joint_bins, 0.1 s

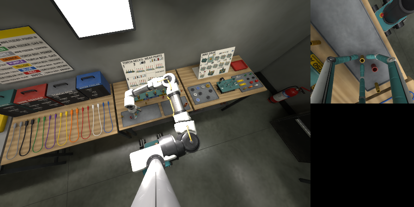R joints 97 10 -119 94 -85 62 146, 426 76 38, 0 0 -100, -42 91 0, 30, tips 0 -21 199, 18 11 199, -19 11 199. Torso joints 399. Base. Camera 48 -21 1081, 38 -12 -92, -30 -95 0

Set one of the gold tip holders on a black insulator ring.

128 128 128 127 128 128 128 32 128 130 128 126 127 128 130 127 128 128 128 128 128
